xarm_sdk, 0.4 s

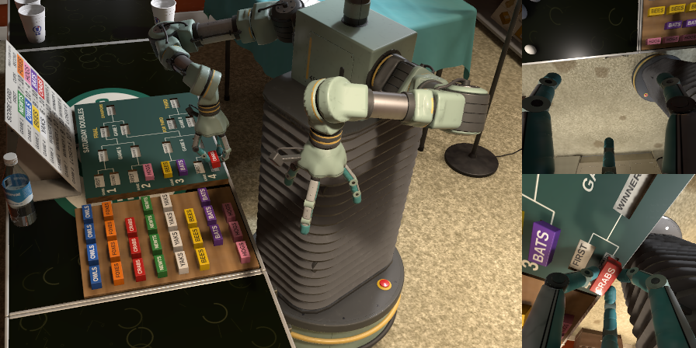R 335 -173 750, -7 11 -99, -90 41 11, 26, tips 0 -24 147, 16 12 145, -16 11 145. L 496 365 1043, 0 0 -100, 0 -100 0, 142, tips 0 82 147, 71 -41 147, -71 -41 147. Base. Camera 1267 1038 1928, -52 -57 -63, -76 65 5
right.set_servo_cartesian([334.6, -173.3, 749.5, 173.9, 4.0, -115.0])
right.set_gripper_position(156)
right.move_thumb(0.0, -24.4, 146.8)
right.move_index(15.6, 11.5, 144.7)
right.move_middle(-15.6, 11.5, 144.6)
left.set_servo_cartesian([496.0, 364.5, 1043.1, -180.0, 0.1, 0.0])
left.set_gripper_position(850)
left.move_thumb(0.0, 82.0, 146.6)
left.move_index(71.1, -41.0, 146.5)
left.move_middle(-71.1, -41.1, 146.5)
base.move(0.0, 0.0, 0.0)

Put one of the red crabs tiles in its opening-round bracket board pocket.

right.set_servo_cartesian([335.6, -173.2, 740.4, 175.5, 4.6, -114.9])
right.set_gripper_position(68)
right.move_thumb(0.0, -17.0, 143.6)
right.move_index(15.6, 6.5, 143.7)
right.move_middle(-16.6, 6.5, 143.6)
left.set_servo_cartesian([495.8, 364.7, 1043.3, -179.9, 0.1, 0.0])
base.move(0.1, 0.1, 0.0)
